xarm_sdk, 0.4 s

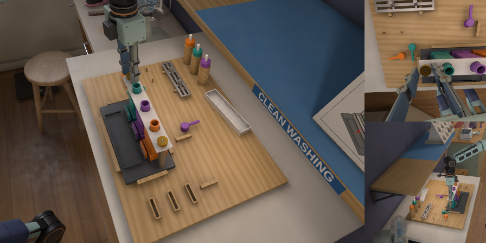R 576 97 157, 0 0 -100, -11 -99 0, 34. Base. Camera 250 -398 671, 48 41 -78, 72 -69 8
arm.set_servo_cartesian([575.9, 97.1, 157.4, 179.8, -0.1, -6.5])
arm.set_gripper_position(210)
base.move(0.0, 0.0, 0.0)

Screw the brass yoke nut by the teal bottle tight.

arm.set_servo_cartesian([576.1, 96.7, 157.3, 179.8, 0.0, 44.6])
